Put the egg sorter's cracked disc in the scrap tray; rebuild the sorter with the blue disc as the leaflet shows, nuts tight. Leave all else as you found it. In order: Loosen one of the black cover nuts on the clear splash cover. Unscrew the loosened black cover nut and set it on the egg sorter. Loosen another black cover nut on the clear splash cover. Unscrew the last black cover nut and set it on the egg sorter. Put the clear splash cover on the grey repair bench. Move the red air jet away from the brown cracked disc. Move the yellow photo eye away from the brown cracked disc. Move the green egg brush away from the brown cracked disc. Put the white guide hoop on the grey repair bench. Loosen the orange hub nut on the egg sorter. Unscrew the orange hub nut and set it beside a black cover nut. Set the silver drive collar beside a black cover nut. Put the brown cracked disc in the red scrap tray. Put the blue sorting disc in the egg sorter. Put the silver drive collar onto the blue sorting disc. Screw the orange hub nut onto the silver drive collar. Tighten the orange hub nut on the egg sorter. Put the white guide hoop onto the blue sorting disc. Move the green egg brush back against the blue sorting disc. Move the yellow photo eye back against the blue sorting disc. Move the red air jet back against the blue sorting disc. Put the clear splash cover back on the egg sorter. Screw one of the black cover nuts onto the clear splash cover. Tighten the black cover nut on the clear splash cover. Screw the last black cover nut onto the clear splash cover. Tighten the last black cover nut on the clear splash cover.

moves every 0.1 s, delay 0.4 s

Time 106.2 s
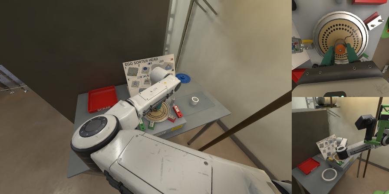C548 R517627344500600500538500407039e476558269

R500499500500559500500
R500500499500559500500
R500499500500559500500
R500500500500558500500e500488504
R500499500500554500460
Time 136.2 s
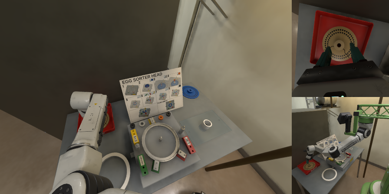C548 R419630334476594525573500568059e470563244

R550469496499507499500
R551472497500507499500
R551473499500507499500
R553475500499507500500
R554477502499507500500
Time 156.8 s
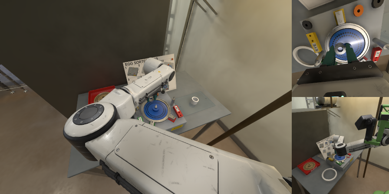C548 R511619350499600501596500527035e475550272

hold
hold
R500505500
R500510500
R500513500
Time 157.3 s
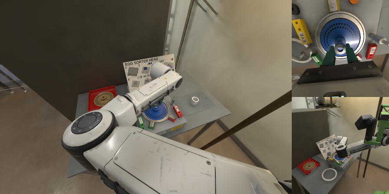C548 R517622344500600501594500533035e474553269

R501513500
R501511500
R500509500
hold
R500501500
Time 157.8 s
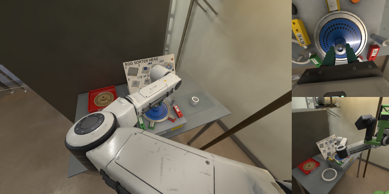C548 R517625344500600500594500533035e475555269

hold
hold
R500503500
R500506500499500500512
hold
R500501500
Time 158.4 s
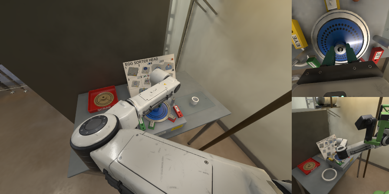C548 R517629344500600501594500533035e475557269

hold
hold
hold
hold
hold
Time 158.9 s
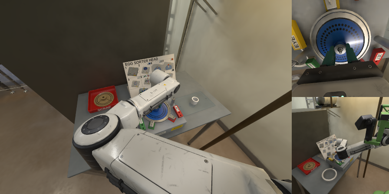C548 R517631344500600500594500533038e476558270

R500490500e499499499
R501480501500499501493
R502475508500498501500
R503477519500496500500
R503484533500493500500
R505493544500490500500
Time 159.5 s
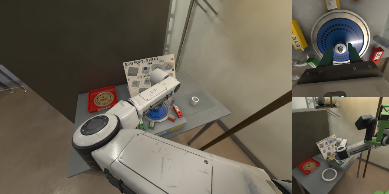C548 R517628344500600500594500533047e476558270

R507502550500489500500
R506508549501489500500
R505512541501491500500
R504513531501493500500
R503512520500495500500
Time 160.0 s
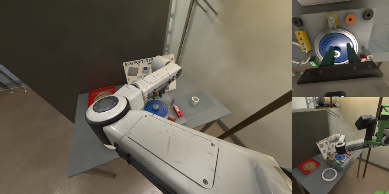C548 R519621359500600500590500544040e480553281

R501510512
R500508506501499501500
R500506503
hold
R500501500
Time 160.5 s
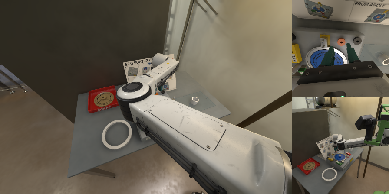C548 R522626377500600499583500556040e493555296

hold
hold
R501505500
R501511500
R500515500
R499515500
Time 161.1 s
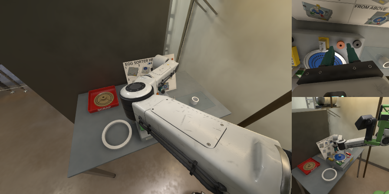C548 R522629378499600500583500556040e495556297

R500512500
R501509500
hold
R500501499
hold
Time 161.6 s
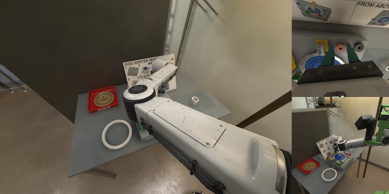C548 R522635378499600500583500556040e496558297

R500499500500500500460
hold
hold
hold
hold
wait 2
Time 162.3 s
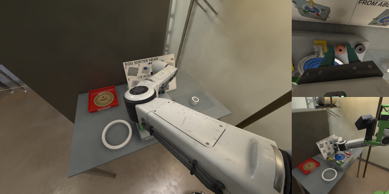C548 R522637378499600500583500556040e497560297

hold
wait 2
R500491500
R500481498500498500500
R499474491500491499500
R498473482500483499500
